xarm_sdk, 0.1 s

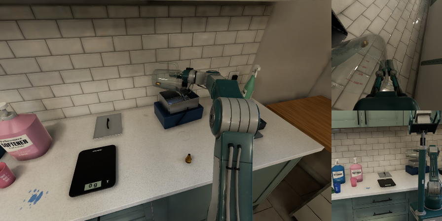R 703 -86 1211, 64 77 -7, -41 41 82, 3. Base. Camera 27 130 1499, 78 -21 -59, -26 -96 0
arm.set_servo_cartesian([703.2, -86.0, 1211.0, 94.6, 34.9, 142.8])
arm.set_gripper_position(31)
base.move(0.0, 0.0, 0.0)

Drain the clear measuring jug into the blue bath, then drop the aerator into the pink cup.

arm.set_servo_cartesian([699.8, -91.1, 1213.0, 90.4, 35.1, 140.4])
arm.set_gripper_position(0)
base.move(0.0, -0.1, 0.0)
